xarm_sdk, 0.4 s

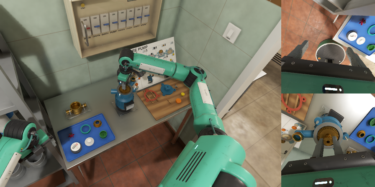R 608 -378 207, 1 0 -100, -34 94 0, 26. L 608 156 205, 0 0 -100, 0 -100 0, 110. Base. Camera 155 158 996, 34 -54 -77, -78 -62 9
right.set_servo_cartesian([608.3, -378.0, 207.0, -179.9, 0.3, -160.1])
right.set_gripper_position(200)
left.set_servo_cartesian([608.1, 155.8, 205.2, -179.9, 0.1, 0.0])
left.set_gripper_position(850)
base.move(0.0, 0.0, 0.0)

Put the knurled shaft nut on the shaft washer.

right.set_servo_cartesian([608.9, -377.7, 204.7, -180.0, 0.1, -216.5])
right.set_gripper_position(4)
left.set_servo_cartesian([608.3, 155.6, 205.1, -179.9, 0.1, 0.0])
